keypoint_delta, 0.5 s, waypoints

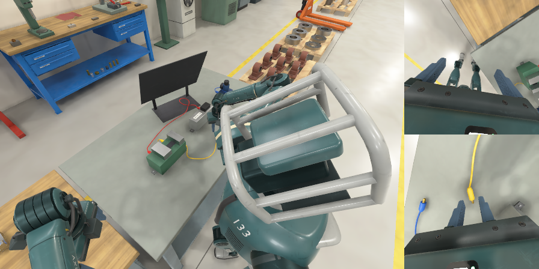R 80 829 784, 0 100 0, -99 0 -17, 31. L -270 541 126, 0 100 0, -12 0 99, 110. Base. Camera 1777, 0 74 67, 100 1 0

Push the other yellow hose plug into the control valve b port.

R500549500499500500500500500 L500499500 B500500500
